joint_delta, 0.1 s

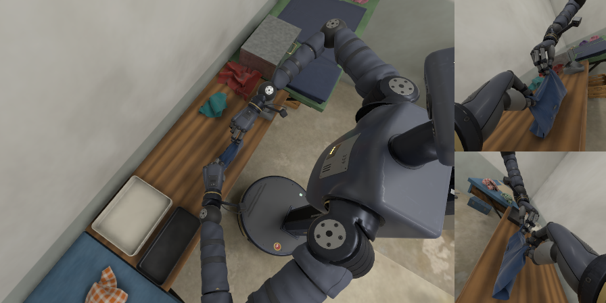R joints 81 47 -112 115 -40 9 108, 419 -6 126, 7 46 -89, 12 88 46, 0, tips 17 45 122, 25 56 126, 6 53 125, -10 43 56, -22 42 51. L joints 38 68 -76 117 6 13 60, 420 112 105, 17 -64 -75, -50 60 -63, 0, tips 12 -39 126, 17 -50 125, 6 -51 128, -10 -43 56, -22 -42 51. Torso joints 716. Base. Camera 311 347 876, 14 -35 -92, -85 -52 7

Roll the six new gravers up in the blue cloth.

R497502508496503507498501t500516493i497488495m500491495l500500500 L523501483500494494516501t506470488i502515494m498515491r500500501l501500500 B500500500
